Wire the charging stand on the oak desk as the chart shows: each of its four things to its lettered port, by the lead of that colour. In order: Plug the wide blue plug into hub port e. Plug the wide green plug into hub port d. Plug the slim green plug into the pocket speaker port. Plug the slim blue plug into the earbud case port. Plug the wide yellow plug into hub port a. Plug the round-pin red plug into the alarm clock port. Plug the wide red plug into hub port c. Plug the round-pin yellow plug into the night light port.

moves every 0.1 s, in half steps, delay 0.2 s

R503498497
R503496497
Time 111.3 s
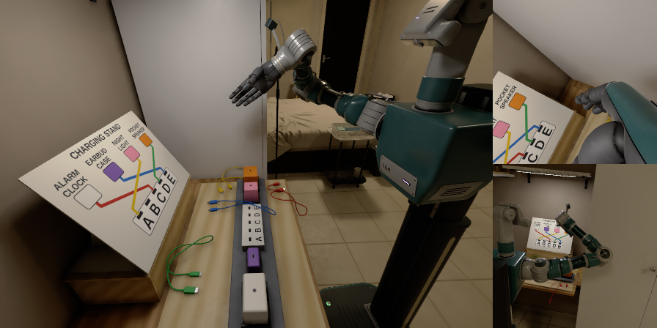C529 R493533427429545445461540583096t515488623i521606624m504606625r487607622l472604602e563544496

R503486497e505490503
R503472497e505476503
R503460497e503466503
R503450497e501458502
R503444497e501452502
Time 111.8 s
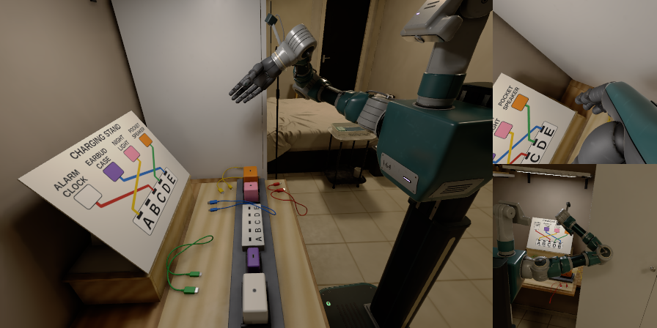C529 R493528427429545445461540583096t515488623i521606624m504606625r487607622l472604602e563540495

R503446497e504452502
R503454497e504458502
R503458497e504462502
R503462497e503466503
R503456497e503462503
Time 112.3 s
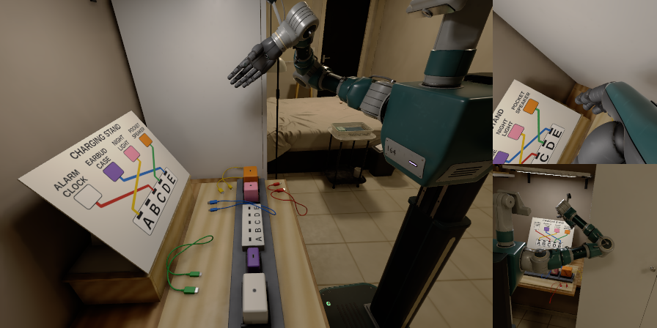C529 R493515427430545445461540583096t515488623i521606624m504606625r487607622l472604602e562528495

R503454497e505458503
R503460497e507462505
R503460497e505462503
R503458497e504462505
R503452497e505458503
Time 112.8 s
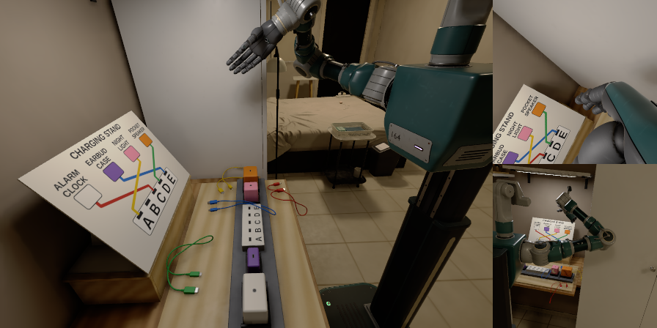C529 R492505427430545445461540583096t515488623i521606624m504606625r487607622l472604602e562517495

R503458497e505462503
R503460497e505464503
R503464497e504466505
R503468497e508466506
R503480497e508476506
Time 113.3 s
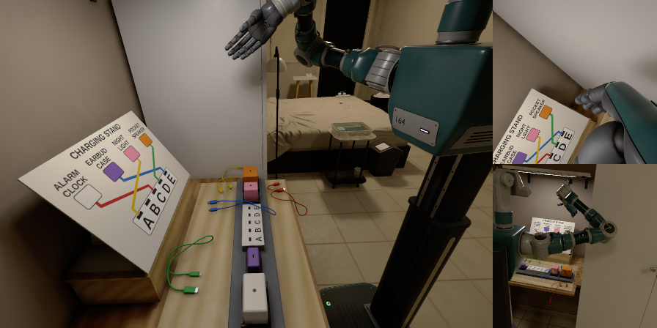C529 R492494427430545445461540583096t515488623i521606624m504606625r487607622l472604602e562507495

hold
hold
R503498497
hold
hold
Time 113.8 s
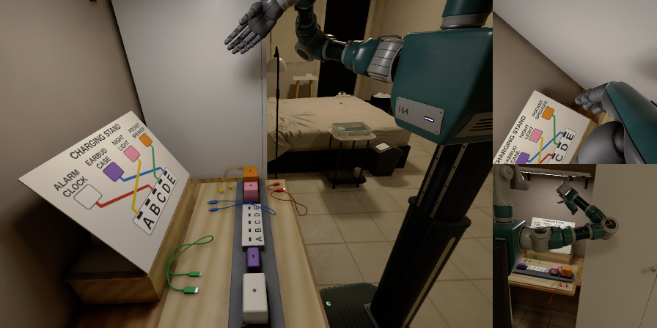C529 R492492427429545445461540583096t515488623i521606624m504606625r487607622l472604602e563504496

B500502503
B500508515
B499518534
B497527551
B497533559
B497532557
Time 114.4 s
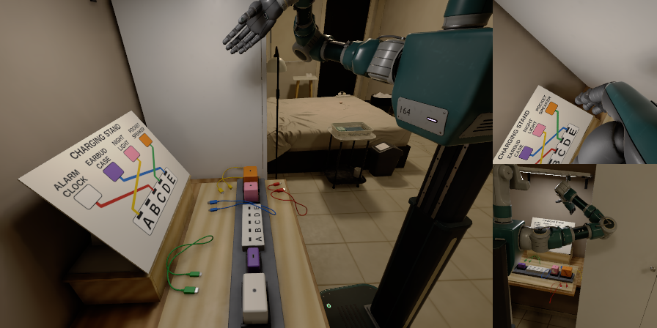C529 R491492417433545441456540580096t515488623i521606624m504606625r487607622l472604602e554503484

B498525546
B498514527
hold
hold
hold
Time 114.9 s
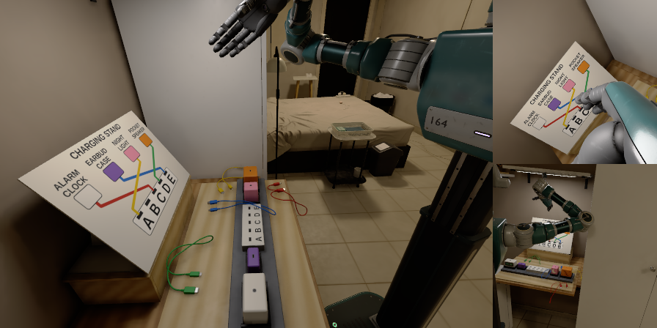C529 R490492381443545431444539573096t515488623i521606624m504606625r487607622l472604602e545504465

hold
hold
hold
hold
hold
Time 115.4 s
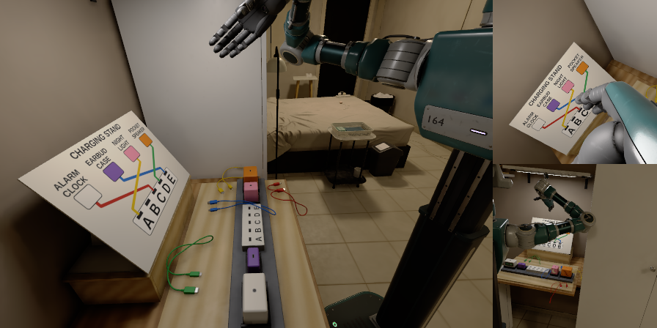C529 R490492383443545431444540573096t515488623i521606624m504606625r487607622l472604602e544503465

hold
hold
hold
Ri499500500m500493500r500499500
Ri497500500m500467494r500480501l501492504
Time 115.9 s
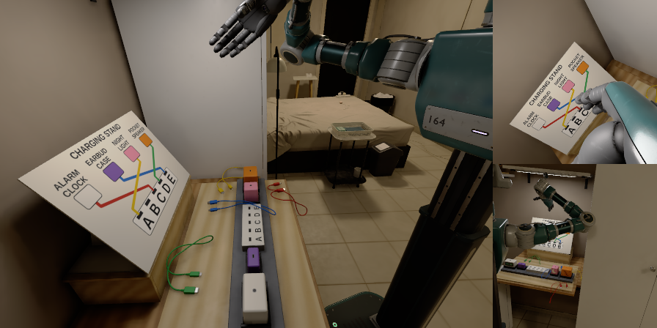C529 R490492383443545431444540573096t515488623i521606624m504606625r487607622l472604602e544504465

Ri495500500m501445473r501448487l503463506
Ri495500500m502450457r502438457l507439486
Rm502473461r502459447l506447460
Rl504474456
Rm500498493r501499488l500496474
